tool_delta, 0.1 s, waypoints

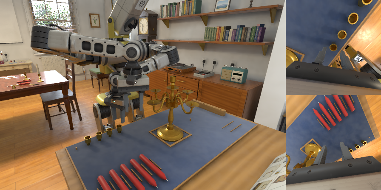R -38 263 569, 0 100 0, -98 0 -22, 43. L -127 404 738, 0 100 1, -82 0 57, 44. Base. Camera 1316, 0 35 94, 100 1 0

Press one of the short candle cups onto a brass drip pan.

R500499500 L501500511500501500500 B500500499
